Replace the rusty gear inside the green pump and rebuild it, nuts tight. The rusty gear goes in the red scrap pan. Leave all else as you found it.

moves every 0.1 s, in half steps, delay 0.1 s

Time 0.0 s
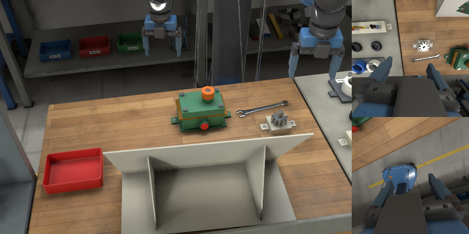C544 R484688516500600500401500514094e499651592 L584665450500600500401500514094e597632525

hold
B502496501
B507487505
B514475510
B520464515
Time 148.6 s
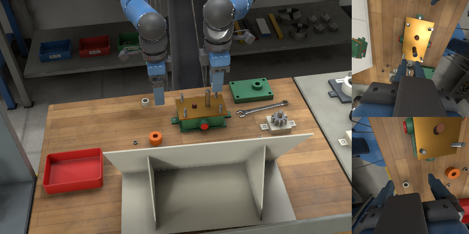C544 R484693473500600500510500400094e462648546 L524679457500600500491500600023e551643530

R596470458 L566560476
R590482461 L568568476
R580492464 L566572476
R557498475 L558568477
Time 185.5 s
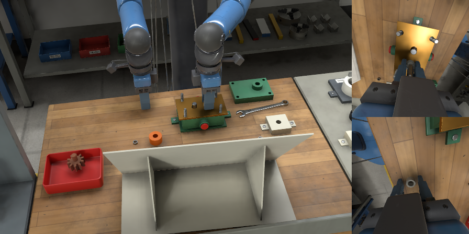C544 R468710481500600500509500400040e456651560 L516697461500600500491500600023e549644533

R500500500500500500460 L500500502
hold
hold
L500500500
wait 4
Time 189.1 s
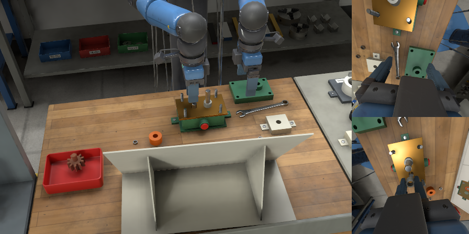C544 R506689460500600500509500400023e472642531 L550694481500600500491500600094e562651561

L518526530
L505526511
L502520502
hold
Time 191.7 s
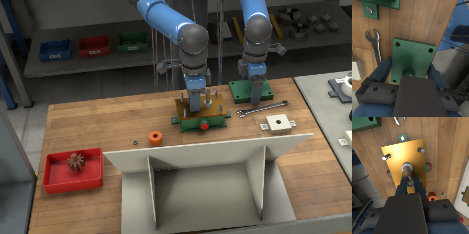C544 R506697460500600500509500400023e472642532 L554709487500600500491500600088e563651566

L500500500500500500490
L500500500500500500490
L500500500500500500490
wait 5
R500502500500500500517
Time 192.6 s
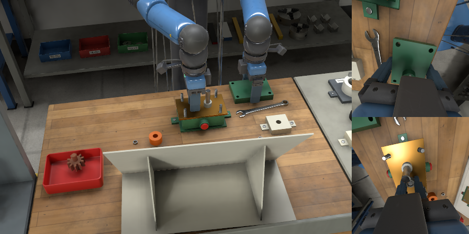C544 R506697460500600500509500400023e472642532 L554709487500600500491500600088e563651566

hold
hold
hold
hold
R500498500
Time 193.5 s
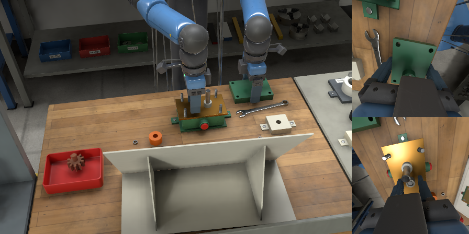C544 R506695460500600500509500400040e472642532 L554708487500600500491500600088e563651566

R487456495500512500500 L486450467
R470470485500530500500 L477442446
R451488476500550500500 L468438431
R431506466502568500500 L457434429
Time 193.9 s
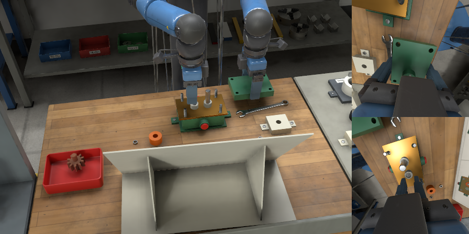C544 R501688457500600499492499400022e470642530 L550697478500600500491500600088e561650554

R416518458500582500500 L450430433
R412530456500588500500 L445430442
R412538458500590500500 L444434452
R415540460498590500500 L450454468
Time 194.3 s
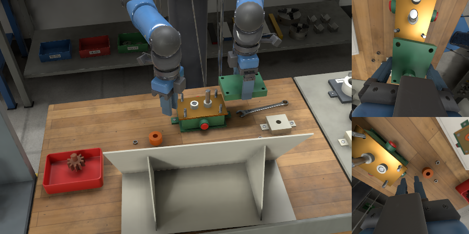C544 R483693448500600501435501424022e464640525 L539683464500600500491500600088e556646537

R419540459498586500500 L457474479
R429534464498574500500 L471486489
R442528473500558502500 L477492495
R462518482500540502500 L466496498
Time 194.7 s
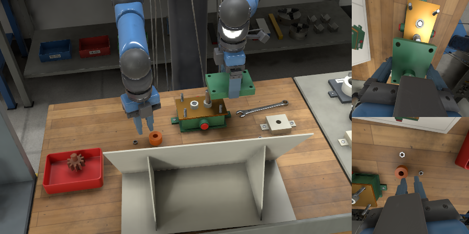C544 R466702440500600500403500475022e459637519 L530678460500600500491500600088e553644532

R478510488498524500500 L447496498
R490504497498512500500 L432494502
L426492505
L442494505
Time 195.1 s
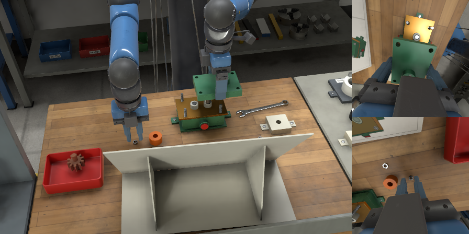C544 R462704438500600500400500491022e458636517 L520679459500600500491500600088e549643531

L466494504
L486496504
hold
hold
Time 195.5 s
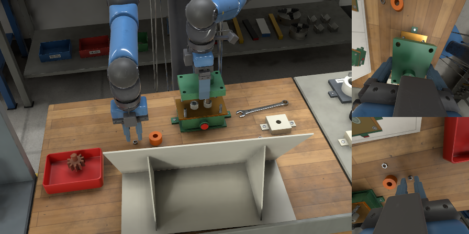C544 R462704438500600500400500491022e458636518 L511679460500600500491500600088e545642529

hold
hold
hold
hold
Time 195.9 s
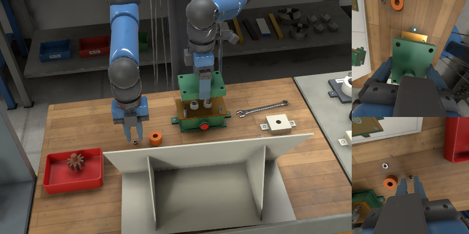C544 R462704438500600500400500491022e458636518 L511678460500600500491500600088e545642529

hold
R498508502 L500504502
R498516502 L500514502
R498522502 L500522502
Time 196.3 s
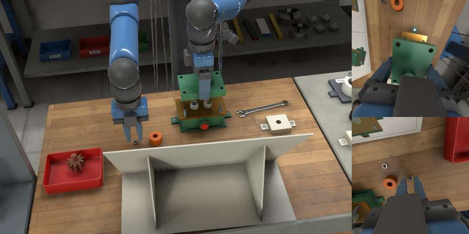C544 R462705438500600500400500491022e458636518 L511679460500600500491500600088e545642530

R498522502 L500528500
R500518502 L500530500
R500510500 L500528502
L500528502
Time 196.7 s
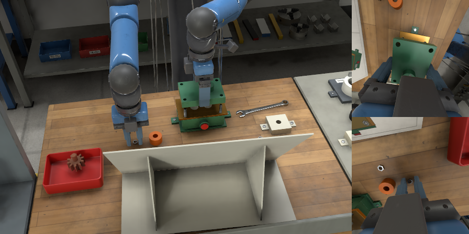C544 R461710438500600500400500491022e458636517 L511687460500600500491500600088e546643531

L500528502
L500526502
L500522502
L500514500
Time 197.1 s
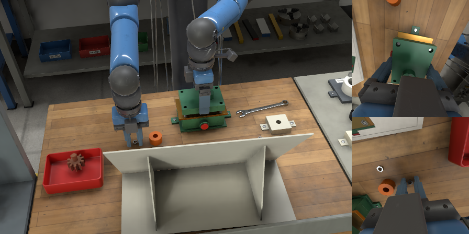C544 R461710438500600500400500491022e458636517 L511693460500600500491500600088e546643532

L500506502
L500500502
hold
R500500502500500500478
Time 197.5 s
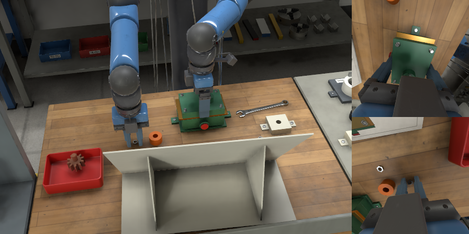C544 R461710438500600500400500491022e458636517 L511696460500600500491500600088e547643532

hold
hold
hold
hold
hold
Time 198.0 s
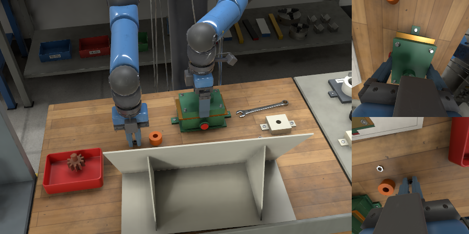C544 R461710438500600500400500491012e458636517 L511696460500600500491500600088e547643532

hold
R500498500
hold
hold
hold
L500502500500500500510
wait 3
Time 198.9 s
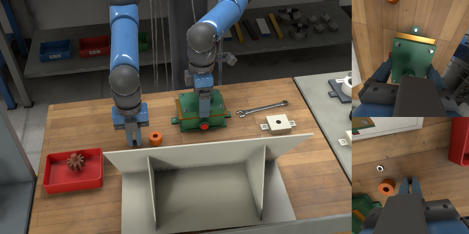C544 R461710438500600500400500491012e458636517 L511696460500600500491500600088e547643532

hold
hold
R500494500 L500492502
R500482502 L500482502
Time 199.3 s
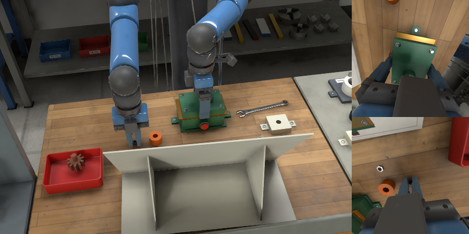C544 R461710438500600500400500491012e458636517 L511696460500600500491500600094e547643532

R502470504500492500500 L500466500
R504464503500476500500 L500446500
R505464505500452500500 L502436498500498500460
R507470509500428500500 L505436495500492500460
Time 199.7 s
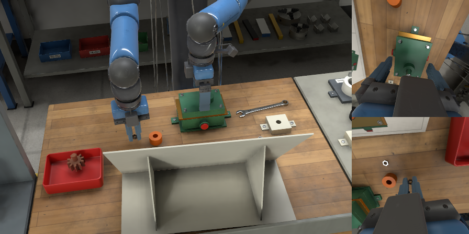C544 R462703439500600500404500472012e458637519 L511685460500600500490500600094e546643531

R511476511500414500500 L519450490502478500460
R511476511502410500500 L538474479502460500500
R511476511502408500500 L557494467500440500460
R513476510500406500500 L569502457500424500460
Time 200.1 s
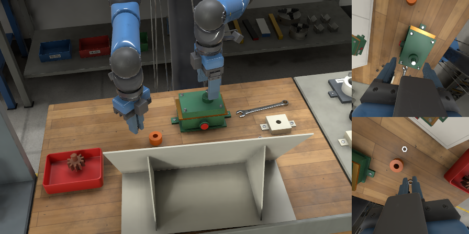C544 R464697441500600500443500418012e459638521 L519679456500600500461500592058e548641527

R514478512500408500500 L571508457500422500464
R511476511500408500500 L566514462500430500500
R511476511500408500500 L551518472500446500500
R510476513500408500500 L534516482500464498500
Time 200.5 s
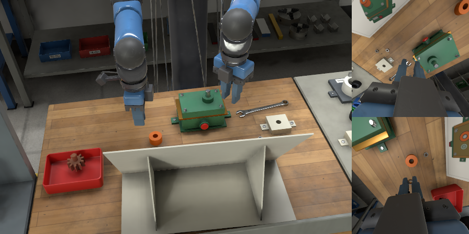C544 R467692444500600500511500401012e459640523 L533682447499600500420499560022e552640523

R510478513500410500500 L521514489500476498500
R509478511500414500500 L513510492498484500500
R509482509500430500500 L517514490498482500500
R507488505500452500500 L528526485500470500500
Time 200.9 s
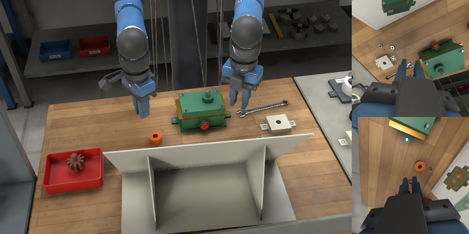C544 R469688446500600500563500423012e460640524 L537684445500600500412500548022e553639522

R504492502500474500500 L540540477500458500500
R502496500500490500500 L549556472500448500500
R500500500 L551562470500446500500
L543558475500452500500
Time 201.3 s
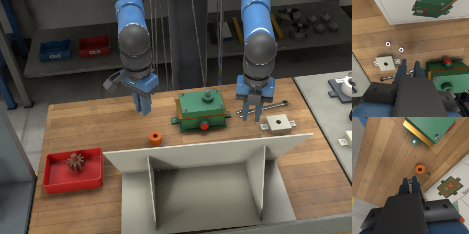C544 R470686446500600500576500435012e460641525 L546695439500600501401500516022e556638519

L532546482498464498500
L521528489498478498500
L511514495498488500500
hold
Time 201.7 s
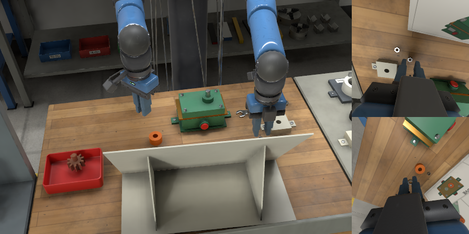C544 R470687446500600500576500435012e460641525 L552704435500600500400500491022e559636515

hold
L500500500500500500500
L500500500
hold
hold
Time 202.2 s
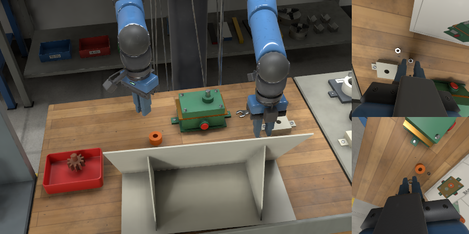C544 R470687446500600500576500435012e460641525 L553704435500600500400500491022e559636515

L498508500
L498516500
L498522500
L498524500
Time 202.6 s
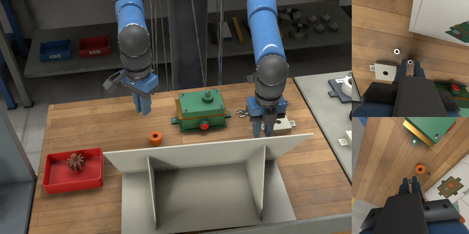C544 R470687446500600500576500435012e460641525 L552707435500600500400500491022e559635514

L500518502
L500510502
L500504500
hold
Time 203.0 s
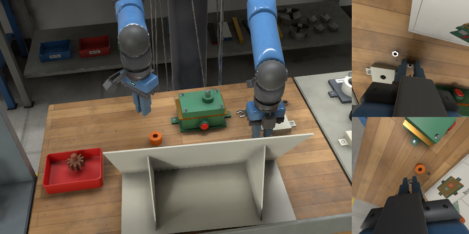C544 R470687446500600500576500435012e460641525 L552710435500600500400500491022e559635513

hold
L500500502500500500478
hold
hold
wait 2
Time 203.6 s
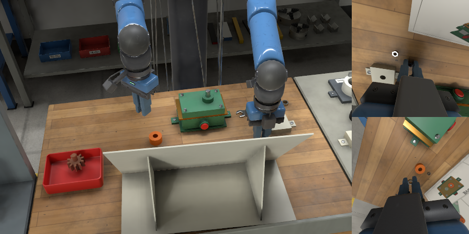C544 R470687446500600500576500435012e460641525 L552710435500600500400500491012e559635514

hold
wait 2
L500488500
L500476500
L495466507500492500500
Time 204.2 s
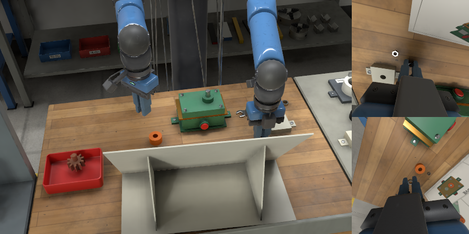C544 R470687446500600500576500435012e460641525 L552708435500600500400500491012e559635514

L486460516500478500500
L473460529500458500500
L463466545502438500500
L452464556502422500500
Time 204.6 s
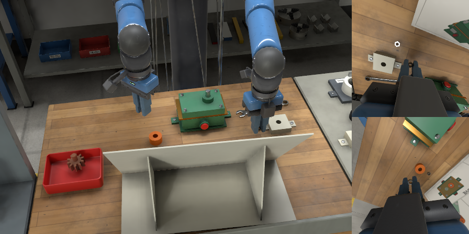C544 R470687446500600500576500435012e460641525 L549701439500600499404500473012e558638519

L447460561500412500500
L445460565500408500500
L443462565502408500500
L445468563502408502500
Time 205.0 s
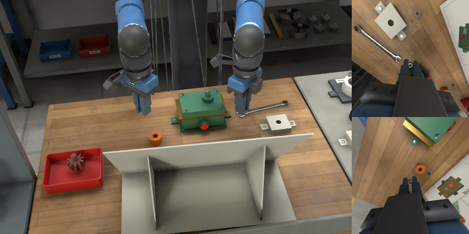C544 R470687446500600500576500435012e460641525 L537692454500600499446500416012e554645532

L447472561502412502500
L454478554502424500500
L463484545500438500500
L476490531500456500500
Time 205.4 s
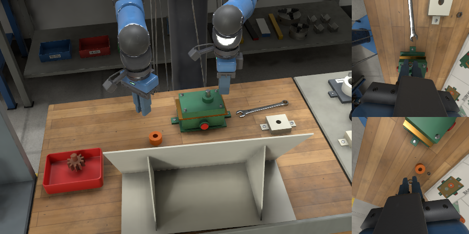C544 R470687446500600500576500435012e460641525 L526686466500600500505500400012e553647540

L486494518500474500500
L493498507500488502500
hold
hold
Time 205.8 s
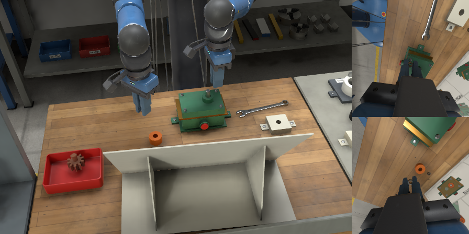C544 R470687446500600500576500435012e460641525 L523685470500600500522500403012e553647541

hold
hold
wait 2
L498508500500498498500
L498516500
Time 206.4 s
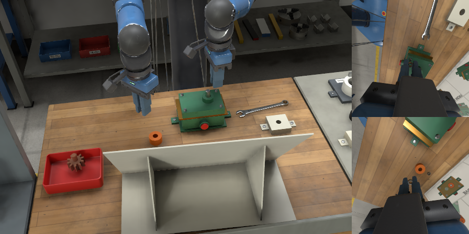C544 R470687446500600500576500435012e460641525 L523685470500600500523500403012e553647541

L500520500
L500522502
L500518500
L500512500
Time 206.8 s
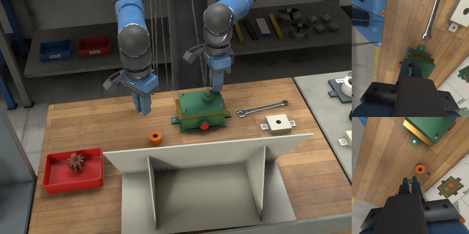C544 R470687446500600500576500435012e460641525 L523689470500600500523500403012e553648542

hold
hold
L500502500500548500500
L500502500500596500500
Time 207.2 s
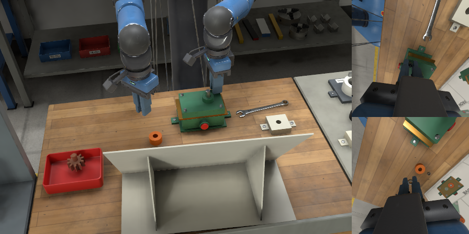C544 R470687446500600500576500435012e460641525 L523690470501600500518500402012e553648542

L500502500500612500500
L500502500502614500500
L500502500502614500500
L500502500500614500500
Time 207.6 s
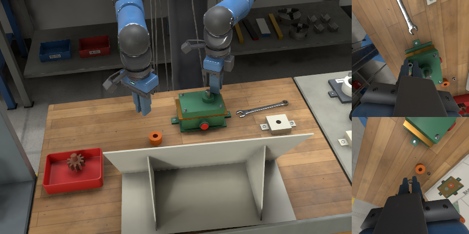C544 R470686446500600500576500435012e460641525 L523690470500600500448500415012e553648542

L500502498500614500500
L498502498500612500500
L498502498500614500500
L498502498500614500500
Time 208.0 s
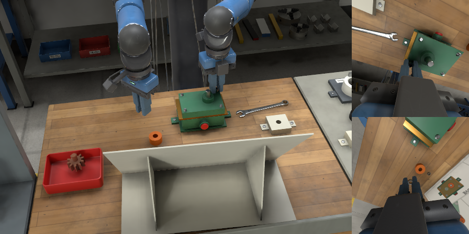C544 R470686446500600500576500435012e460641525 L523690470500600500400500494012e553648542

L498502498500614500500
L498502498500614500500
L498502498500614502500
L498502498500614502500
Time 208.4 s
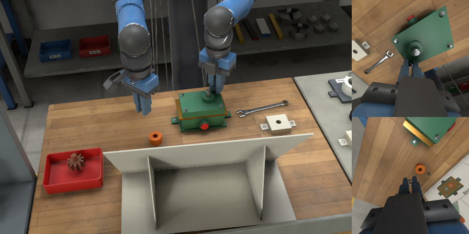C544 R470686446500600500576500435012e460641525 L523691470500600500423501564012e553648543

L496502498500614500500
L496502498500614500500
L496502500500614500500
L496502500500614500500
